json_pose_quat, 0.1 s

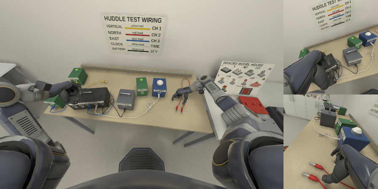R 500 -299 51, -34 15 -93, 40 92 0, 49, tips 15 3 124, 15 90 125, 6 44 74, -10 40 66, -22 39 59. L 373 298 308, 0 -34 -94, -100 0 0, 9, tips 18 -30 106, 18 -64 108, 6 -43 74, -10 -40 66, -22 -39 60. Base. Camera 107 -1 699, 58 -1 -81, -2 -100 0
{"right": {"position": [0.500, -0.299, 0.051], "rotation": [0.187, -0.199, -0.961, -0.039], "gripper": 0.049, "thumb": [0.015, 0.003, 0.124], "index": [0.015, 0.090, 0.125], "middle": [0.006, 0.044, 0.074], "ring": [-0.010, 0.040, 0.066], "little": [-0.022, 0.039, 0.059]}, "left": {"position": [0.373, 0.298, 0.308], "rotation": [0.123, 0.697, -0.696, 0.123], "gripper": 0.009, "thumb": [0.018, -0.030, 0.106], "index": [0.018, -0.064, 0.108], "middle": [0.006, -0.043, 0.074], "ring": [-0.010, -0.040, 0.066], "little": [-0.022, -0.039, 0.060]}, "base": [0.000, 0.000, 0.000]}

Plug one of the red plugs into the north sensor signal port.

{"right": {"position": [0.500, -0.300, 0.050], "rotation": [0.187, -0.192, -0.963, -0.039], "little": [-0.021, 0.039, 0.059]}, "left": {"position": [0.373, 0.297, 0.308], "index": [0.017, -0.064, 0.108], "middle": [0.006, -0.044, 0.073], "little": [-0.021, -0.039, 0.059]}}
